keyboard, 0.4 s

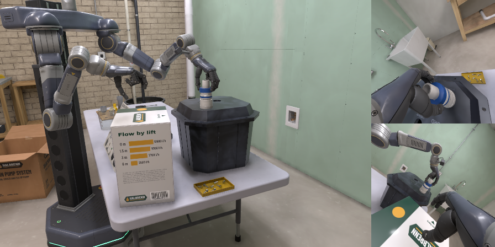R -209 172 1078, 39 91 17, 83 -42 36, 67, tips 15 6 125, 24 88 125, 7 87 125, -10 40 66, -21 39 59. L 86 196 1241, 0 100 0, -83 0 56, 54, tips 16 -12 125, 24 -81 126, 6 -81 126, -10 -41 61, -22 -40 56. Base. Camera 1107, -1 28 96, 100 4 0

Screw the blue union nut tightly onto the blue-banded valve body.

L> e45 x15 little 1 0 -1
